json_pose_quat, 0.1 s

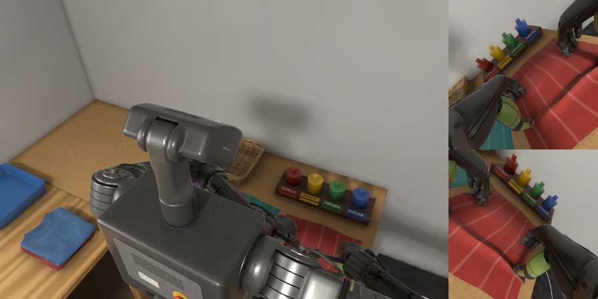R 327 -281 15, 1 5 -100, 98 20 2, 46, tips 13 16 124, 21 78 125, 4 78 125, -12 78 121, -28 80 109. L 324 -108 15, 1 -5 -100, -99 14 -1, 58, tips 14 -10 124, 21 -80 125, 4 -86 125, -13 -80 122, -27 -82 109. Base. Camera -291 -307 971, 63 41 -66, 51 -86 -5
{"right": {"position": [0.327, -0.281, 0.015], "rotation": [0.013, -0.631, -0.776, -0.020], "gripper": 0.046, "thumb": [0.013, 0.016, 0.124], "index": [0.021, 0.078, 0.125], "middle": [0.004, 0.078, 0.125], "ring": [-0.012, 0.078, 0.121], "little": [-0.028, 0.080, 0.109]}, "left": {"position": [0.324, -0.108, 0.015], "rotation": [0.013, 0.654, -0.756, 0.019], "gripper": 0.058, "thumb": [0.014, -0.010, 0.124], "index": [0.021, -0.080, 0.125], "middle": [0.004, -0.086, 0.125], "ring": [-0.013, -0.080, 0.122], "little": [-0.027, -0.082, 0.109]}, "base": [0.000, 0.000, 0.000]}

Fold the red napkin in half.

{"right": {"position": [0.327, -0.281, 0.011], "rotation": [0.012, -0.632, -0.775, -0.022], "gripper": 0.045, "thumb": [0.015, 0.019, 0.124], "index": [0.021, 0.076, 0.125], "middle": [0.004, 0.077, 0.126], "ring": [-0.012, 0.072, 0.121], "little": [-0.028, 0.074, 0.109]}, "left": {"position": [0.325, -0.108, 0.011], "rotation": [0.012, 0.655, -0.755, 0.020], "gripper": 0.032, "thumb": [0.016, -0.033, 0.121], "index": [0.021, -0.071, 0.124], "middle": [0.004, -0.078, 0.124], "ring": [-0.013, -0.078, 0.122], "little": [-0.027, -0.080, 0.109]}}
